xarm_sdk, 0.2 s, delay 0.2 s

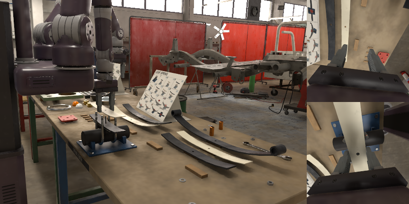R 236 3 165, 0 0 -100, -100 0 0, 44. L 418 299 265, 0 -1 -100, -100 1 0, 58. Base. Camera -170 -1038 425, 51 83 -20, 85 -52 2
right.set_servo_cartesian([236.3, 3.3, 164.6, -179.9, -0.2, -89.9])
right.set_gripper_position(401)
left.set_servo_cartesian([417.5, 298.6, 264.9, 179.7, -0.3, -90.3])
left.set_gripper_position(524)
base.move(0.0, 0.0, 0.0)

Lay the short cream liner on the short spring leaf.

right.set_servo_cartesian([235.5, 2.1, 159.0, -179.8, -0.1, -89.9])
right.set_gripper_position(311)
left.set_servo_cartesian([416.9, 298.1, 264.8, 179.8, -0.2, -90.3])
base.move(0.2, -0.1, 0.0)
